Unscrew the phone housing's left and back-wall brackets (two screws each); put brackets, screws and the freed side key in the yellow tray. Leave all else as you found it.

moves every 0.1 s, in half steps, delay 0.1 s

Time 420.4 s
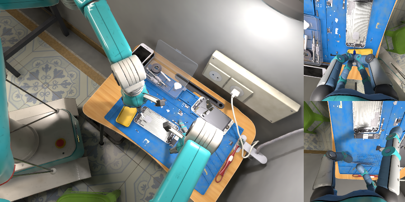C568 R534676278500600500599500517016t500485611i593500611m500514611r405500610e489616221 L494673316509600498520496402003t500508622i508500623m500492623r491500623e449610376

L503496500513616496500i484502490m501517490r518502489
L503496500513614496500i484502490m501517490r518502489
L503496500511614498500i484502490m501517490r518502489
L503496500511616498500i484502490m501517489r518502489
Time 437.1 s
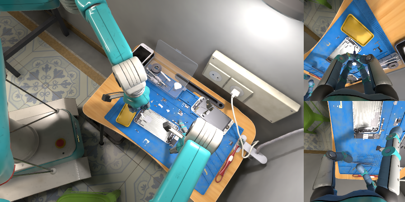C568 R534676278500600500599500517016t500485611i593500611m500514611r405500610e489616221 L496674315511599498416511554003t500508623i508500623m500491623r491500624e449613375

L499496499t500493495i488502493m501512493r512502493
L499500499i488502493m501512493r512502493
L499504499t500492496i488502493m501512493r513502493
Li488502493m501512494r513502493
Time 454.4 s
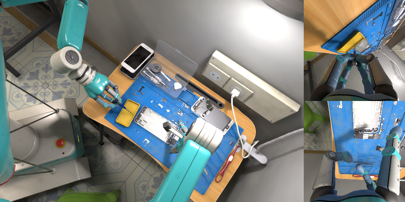C568 R534676278500600500599500517016t500485611i593500611m500514611r405500610e489616221 L476678319564570468540505591004t500509623i508500623m500491623r490500623e438632408

Li488502493m501512493r513502493
Li488502493m501512493r513502493
Li488502493m501512493r513502493
Li488502493m501512493r513502493
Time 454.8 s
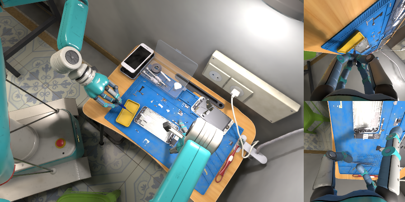C568 R534676278500600500599500517016t500485611i593500611m500514611r405500610e489616221 L476678319564570468540505591004t500509623i508500623m500491623r490500623e438632408

Li488502493m501512493r513502493
Li488502493m501512493r513502493
Li488502493m501512493r513502493
Li488502493m501512493r513502493
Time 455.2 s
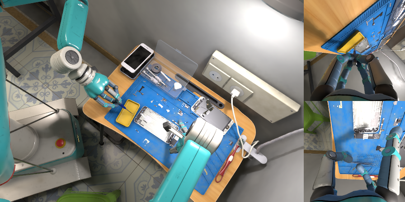C568 R534676278500600500599500517016t500485611i593500611m500514611r405500610e489616221 L476678319564570468540505591004t500509623i508500623m500491623r490500623e438632408

Li488502493m501512493r513502493
Li488502493m501512493r513502493
Li488502493m501512493r513502493
Li488502493m501512493r513502493
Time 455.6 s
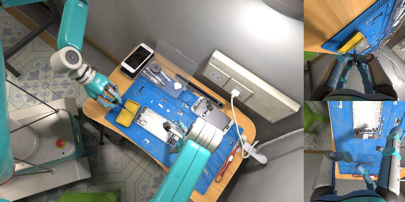C568 R534676278500600500599500517016t500485611i593500611m500514611r405500610e489616221 L476678319564570468540505591004t500509623i508500623m500491623r490500623e438632408

Li488502493m501512493r513502493
Li488502493m501512493r513502493
Li488502493m501512493r513502493
Li488502493m501512493r513502493
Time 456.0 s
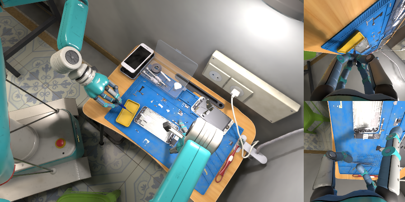C568 R534676278500600500599500517016t500485611i593500611m500514611r405500610e489616221 L476678319564570468540505591004t500509623i508500623m500491623r490500623e438632408

Li488502493m501512493r513502493
Li488502493m501512493r513502493
Li488502493m501512493r513502493
Li488502493m501512493r513502493
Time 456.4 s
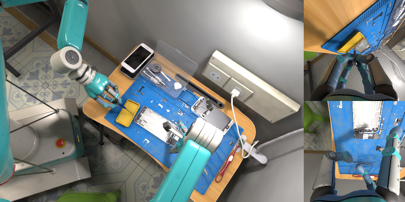C568 R534676278500600500599500517016t500485611i593500611m500514611r405500610e489616221 L476678319564570468540505591004t500509623i508500623m500491623r490500623e438632408

Li488502493m501512493r513502493
Li488502493m501512493r513502493
Li488502493m501512493r513502493
Li488502493m501512493r513502493
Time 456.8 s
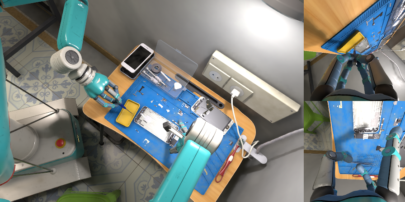C568 R534676278500600500599500517016t500485611i593500611m500514611r405500610e489616221 L476678319564570468540505591004t500509623i508500623m500491623r490500623e438632408

Li488502493m501512493r513502493
Li488502493m501512493r513502493
Li488502493m501512493r513502493
Li488502493m501512493r513502493
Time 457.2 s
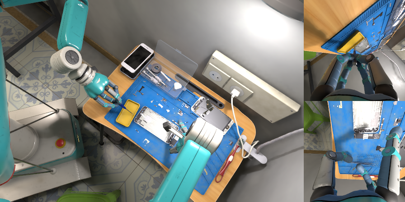C568 R534676278500600500599500517016t500485611i593500611m500514611r405500610e489616221 L476678319564570468540505591004t500509623i508500623m500491623r490500623e438632408

Li488502493m501512493r513502493
Li488502493m501512493r513502493
Li488502493m501512493r513502493
Li488502493m501512493r513502493
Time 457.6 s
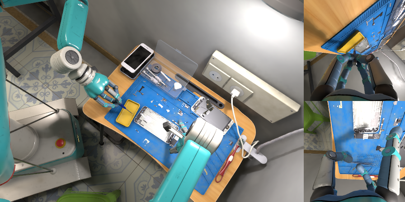C568 R534676278500600500599500517016t500485611i593500611m500514611r405500610e489616221 L476678319564570468540505591004t500509623i508500623m500491623r490500623e438632408

Li488502493m501512493r513502493
Li488502493m501512493r513502493
Li488502493m501512493r513502493
Li488502493m501512493r513502493
